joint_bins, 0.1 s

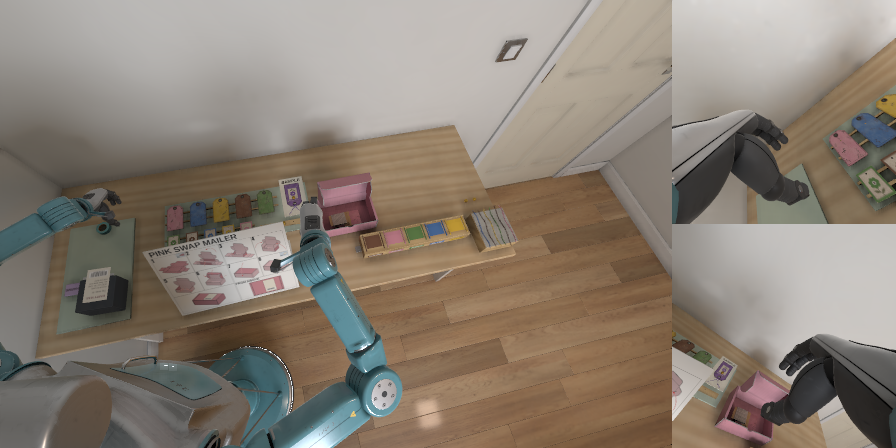R joints 74 46 -48 107 56 -72 30, 570 -196 415, 29 11 -95, 89 33 31, 55, tips 15 12 124, 21 82 125, 4 82 126. L joints 60 74 -58 111 47 -80 72, 479 435 253, 0 0 -100, -82 -57 0, 64, tips 15 -7 124, 21 -86 126, 4 -86 125. Torso joints 407. Base. Camera 266 -344 1151, 40 11 -91, 31 -95 2

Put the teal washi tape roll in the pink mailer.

128 128 128 128 128 128 128 148 128 128 128 128 128 128 128 128 128 121 131 126 120 125 140 130 170 128 128 128 128 128 128 128 128 128 128 128 128 128
